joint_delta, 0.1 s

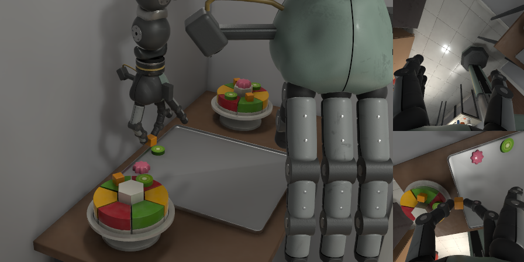R joints 93 47 -119 85 -63 4 -101, 559 -353 164, 1 0 -100, -65 -76 -1, 16, tips 0 -17 145, 23 96 135, 0 17 147, -23 96 135. L joints -10 137 23 116 -71 43 -132, 429 357 516, 0 0 -100, 0 -100 0, 126, tips 0 76 145, 23 -74 147, 0 -74 147, -23 -74 147. Torso joints 863. Base. Camera 543 699 741, -7 -88 -47, -100 6 4

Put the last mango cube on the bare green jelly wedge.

R494440524514479493632485t500503499i500502498m500495499r500501499 L498499500501501498501500 T501 B500500500
